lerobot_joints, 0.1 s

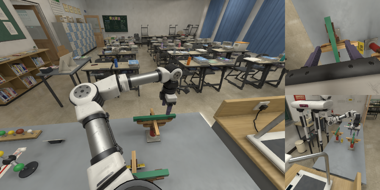R joints -32 107 79 109 70 94 11, 646 -193 288, 0 -1 -100, -100 1 0, 69. Torso joints 676. Base. Camera 257 -10 683, 80 -9 -59, -11 -99 0
{"j1.pos": -32.4, "j2.pos": 107.3, "j3.pos": 78.6, "j4.pos": 109.1, "j5.pos": 69.8, "j6.pos": 94.3, "j7.pos": 11.4, "grip.pos": 63, "t1.pos": 676.0, "forward.pos": 0.0, "left.pos": 0.0, "turn_left.pos": 0.0}

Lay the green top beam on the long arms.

{"j1.pos": -32.3, "j2.pos": 108.7, "j3.pos": 76.9, "j4.pos": 107.7, "j5.pos": 68.0, "j6.pos": 95.9, "j7.pos": 11.9, "grip.pos": 74, "t1.pos": 675.9, "forward.pos": 0.0, "left.pos": 0.0, "turn_left.pos": 0.0}
